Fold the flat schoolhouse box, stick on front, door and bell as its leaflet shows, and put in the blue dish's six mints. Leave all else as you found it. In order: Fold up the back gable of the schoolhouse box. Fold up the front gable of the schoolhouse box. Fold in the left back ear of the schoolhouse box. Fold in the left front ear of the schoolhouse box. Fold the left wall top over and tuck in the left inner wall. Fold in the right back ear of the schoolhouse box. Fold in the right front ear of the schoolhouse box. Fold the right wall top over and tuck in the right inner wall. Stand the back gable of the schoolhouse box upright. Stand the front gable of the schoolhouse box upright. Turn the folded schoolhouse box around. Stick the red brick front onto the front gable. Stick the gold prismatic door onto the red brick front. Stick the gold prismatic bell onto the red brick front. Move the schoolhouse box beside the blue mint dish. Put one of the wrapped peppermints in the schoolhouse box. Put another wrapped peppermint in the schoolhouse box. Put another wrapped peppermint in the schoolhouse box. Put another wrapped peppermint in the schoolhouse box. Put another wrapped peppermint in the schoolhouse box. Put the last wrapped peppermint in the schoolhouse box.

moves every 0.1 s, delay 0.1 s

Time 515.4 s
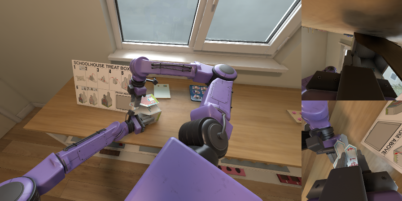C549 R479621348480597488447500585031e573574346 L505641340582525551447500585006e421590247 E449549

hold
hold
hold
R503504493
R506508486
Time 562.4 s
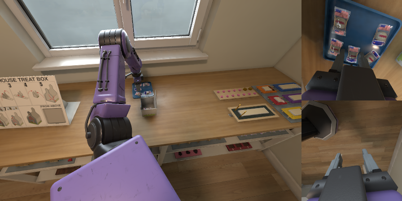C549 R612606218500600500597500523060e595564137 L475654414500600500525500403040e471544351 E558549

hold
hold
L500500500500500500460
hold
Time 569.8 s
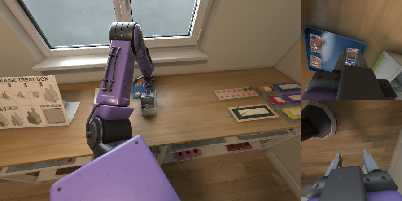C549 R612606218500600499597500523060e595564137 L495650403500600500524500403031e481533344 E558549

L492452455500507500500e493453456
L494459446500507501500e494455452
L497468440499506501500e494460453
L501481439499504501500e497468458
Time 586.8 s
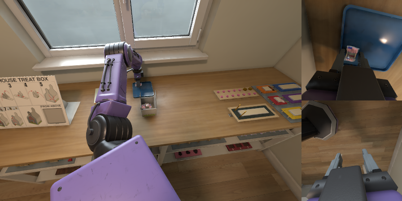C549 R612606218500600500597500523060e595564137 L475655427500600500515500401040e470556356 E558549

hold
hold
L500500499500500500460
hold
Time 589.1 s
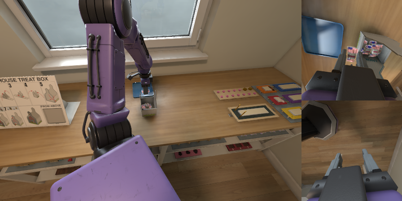C549 R612606218500600499597500523060e595564137 L493632380500600501515501401032e478514324 E558549

L505518462
L503524476
L502526488
L501520495
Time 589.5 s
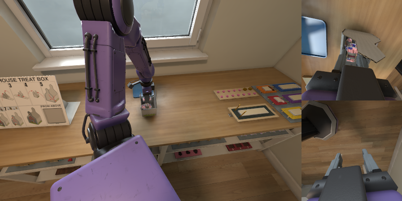C549 R612606218500600500597500523060e595564137 L495637369500600500515500401032e481514323 E558549

L500512499500500500510
L500504500500500500505
hold
L500500500
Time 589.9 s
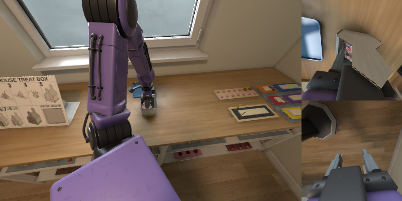C549 R612606218500600500597500523060e595564137 L495641368500600500515500401037e481516325 E558549

hold
hold
L500490502
L499480506
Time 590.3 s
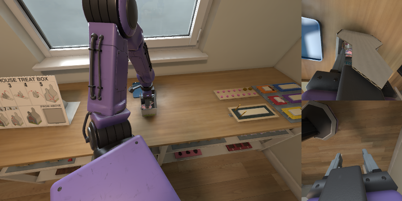C549 R612606218500600500597500523060e595564137 L495641368500600500515500401037e481515325 E558549

L497473519
L495473534500500500506
L493479551
L491484564500500500511
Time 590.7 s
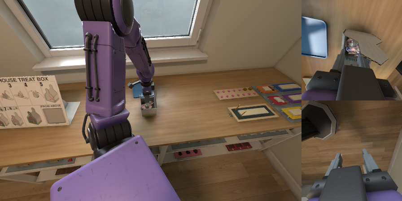C549 R612606218500600500597500523060e595564137 L494634375500600500515500401043e478514325 E558549

L490485571
L489482571500500500506
L490479564
L492478553
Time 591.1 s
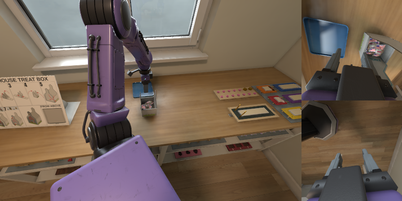C549 R612606218500600500597500523060e595564137 L491629395500600499515499401060e476521333 E558549

L494484535
L497490519
hold
hold
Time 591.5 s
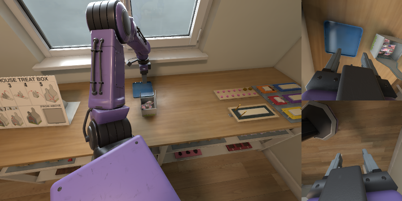C549 R612606218500600500597500523060e595564137 L489624406500600499515499401060e475524337 E558549

hold
hold
hold
hold
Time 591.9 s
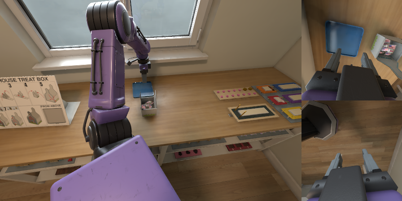C549 R612606218500600500597500523060e595564137 L489624407500600500515500401060e475524337 E558549

hold
hold
hold
hold
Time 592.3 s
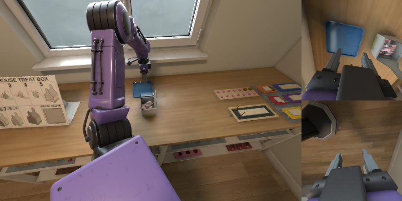C549 R612606218500600500597500523060e595564137 L489624407500600500515500401060e475524337 E558549

hold
hold
hold
hold
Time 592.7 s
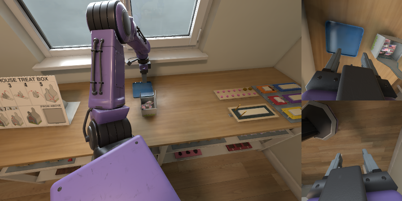C549 R612606218500600500597500523060e595564137 L489624407500600500515500401060e475524337 E558549

done
